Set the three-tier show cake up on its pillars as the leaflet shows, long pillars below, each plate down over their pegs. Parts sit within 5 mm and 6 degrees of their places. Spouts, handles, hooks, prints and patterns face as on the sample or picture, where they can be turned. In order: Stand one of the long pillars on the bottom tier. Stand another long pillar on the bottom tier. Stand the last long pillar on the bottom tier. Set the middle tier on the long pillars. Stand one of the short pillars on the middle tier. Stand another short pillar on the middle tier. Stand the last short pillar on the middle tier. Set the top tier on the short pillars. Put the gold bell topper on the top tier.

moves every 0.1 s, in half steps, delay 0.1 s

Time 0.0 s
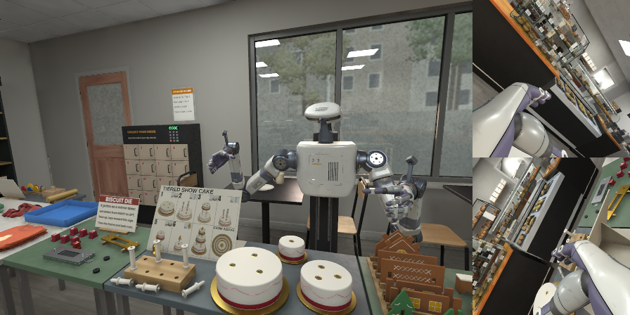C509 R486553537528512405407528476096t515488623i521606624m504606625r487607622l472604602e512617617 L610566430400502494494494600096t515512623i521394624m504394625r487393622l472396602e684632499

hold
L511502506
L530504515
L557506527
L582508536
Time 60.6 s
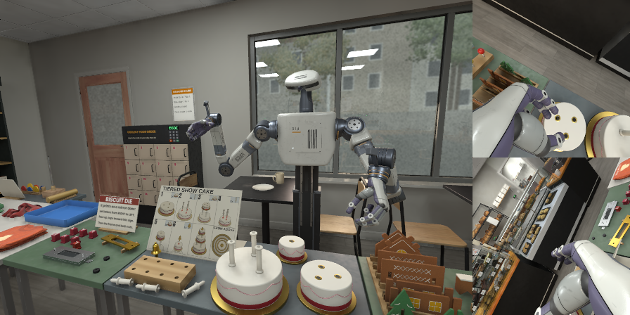C509 R462513545528512405407528476096t515488623i521606624m504606625r487607622l472604602e488577625 L595583436421562506470453583029t515476625i524432625m507431625r490460566l479461560e666592511

L495544550505482531500
L495542550505482531500
L495538546506484529500e499534591
L495530534505488523500e500522571
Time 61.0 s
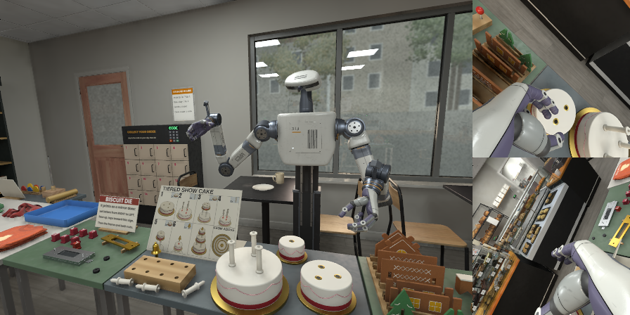C509 R462513545528512405407528476096t515488623i521606624m504606625r487607622l472604602e488577625 L594592446409542497471442576029t515476625i524432625m507431625r490460566l479461560e666602531

L497520522504492517500
L498510512
hold
L500500500500500500500
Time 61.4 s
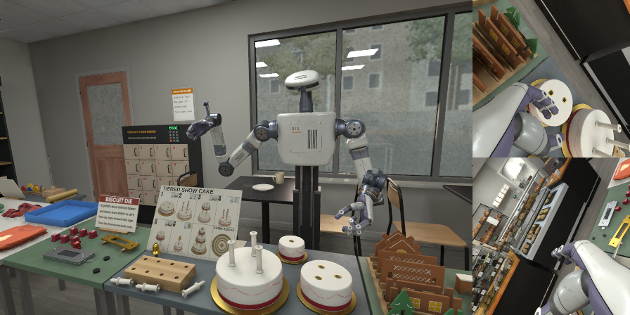C509 R462513545528512405407528476096t515488623i521606624m504606625r487607622l472604602e488577625 L593595451406532494473437573029t515476625i524432625m507431625r490460566l479461560e666603538

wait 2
R500500498
R499502494500500498500
R500504488499498496500
R501508482499498496500e498506488
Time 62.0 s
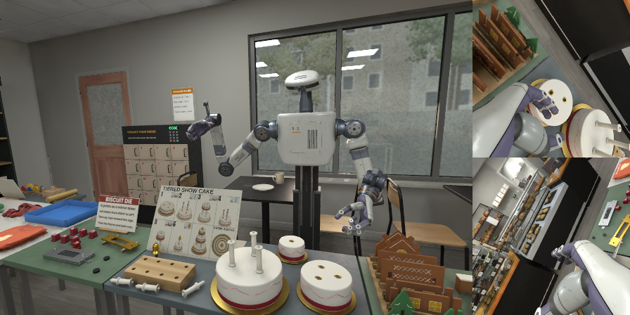C509 R462513543529511405408529475096t515488623i521606624m504606625r487607622l472604602e488577625 L593595451406532494473437573029t515476625i524432625m507431625r490460566l479461560e666603538

R500510476499496494500e497508481
R501510468499496492500e495506479
R504512462497496492500e495506479
R506516456498494490500e496508475 L500500500
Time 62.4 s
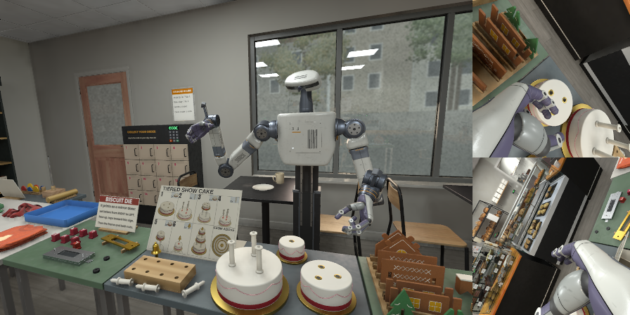C509 R463515537532508406410534472096t515488623i521606624m504606625r487607622l472604602e487579621 L593595450406533494473437573029t515476625i524432625m507431625r490460566l479461560e666603538

R508518449498492488500e494508471
R510518443498492488500e493508467
R515520438500492488500e491508464
R520520432500492488500e492506460
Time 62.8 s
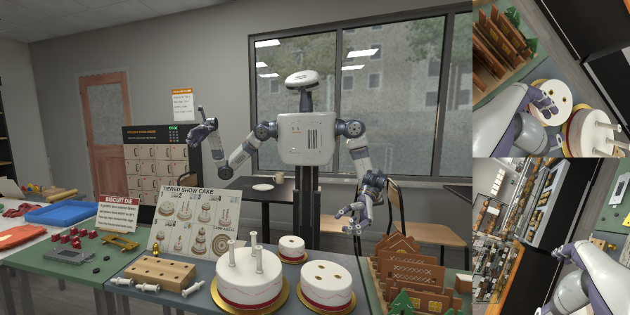C509 R465519525538504408415541466096t515488623i521606624m504606625r487607622l472604602e485581614 L593595450406533494473437573029t515476625i524432625m507431625r490460566l479461560e666603538

R525520427500490488500e492506458
R532520422500490486500e492506456
R540520419500490486500e491504454
R547522416502488488500e491502450
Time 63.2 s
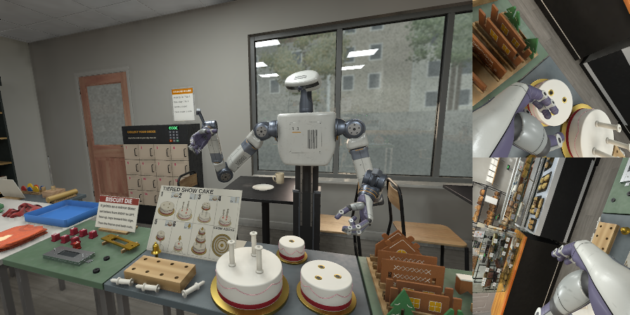C509 R472523508546499411423549460096t515488623i521606624m504606625r487607622l472604602e483582604 L593595450406533494473437573029t515476625i524432625m507431625r490460566l479461560e666603538

R553522417503486490500e491500450
R563522416503486490500e492498448
R569522419503486492500
R575522420505486495500
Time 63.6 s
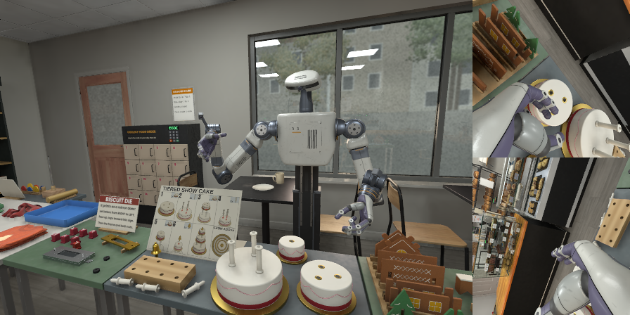C509 R485528490555497416431555453096t515488623i521606624m504606625r487607622l472604602e481581593 L593595450406533494473437573029t515476625i524432625m507431625r490460566l479461560e666603538

R582522423505486497500e492490446
R587524428505486497500e491486450
R591526435506486499500e493486450
R592526441506486501500e493484448
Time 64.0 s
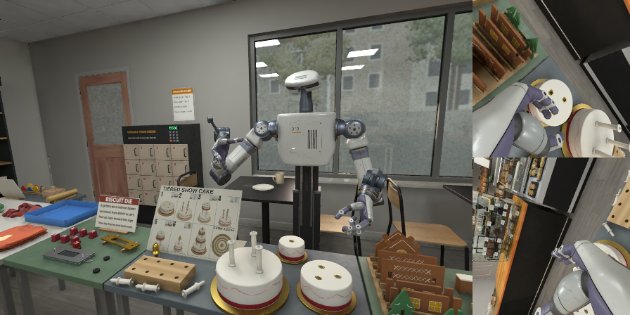C509 R504533475563499422437559449096t515488623i521606624m504606625r487607622l472604602e480579582 L593595450406533494473437573029t515476625i524432625m507431625r490460566l479461560e666603538

R595528445506486503500e493482450
R596532454505486505500e493480452
R593534461505486507500e494478457
R590536467505486507500e494476459
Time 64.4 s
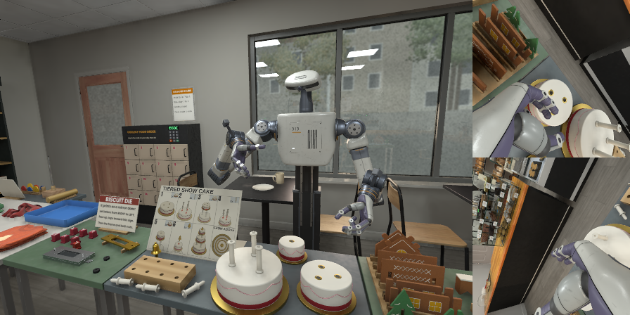C509 R524540464571504429441559444096t515488623i521606624m504606625r487607622l472604602e478575571 L593595450406533494473437573029t515476625i524432625m507431625r490460566l479461560e666603538

R585536474505486509500e496476459
R580540479505488509500e496476461
R573540485505488509500e495474465
R568540490504490511500e495474467
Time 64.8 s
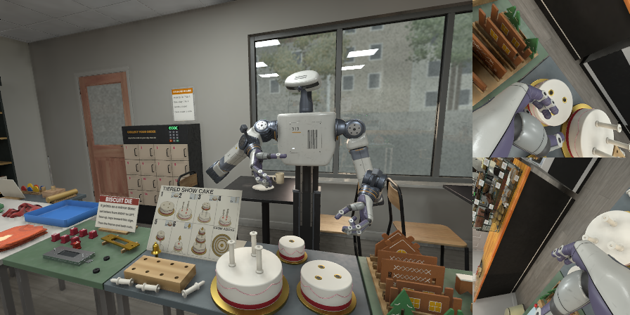C509 R542548460576511437443557441096t515488623i521606624m504606625r487607622l472604602e477570563 L593595450406533494473437573029t515476625i524432625m507431625r490460566l479461560e666603538

R559540495504490511500e498476469
R555542496504490511500e496476473
R547538499502492510500e496476475
R540536502502492510500e497478479
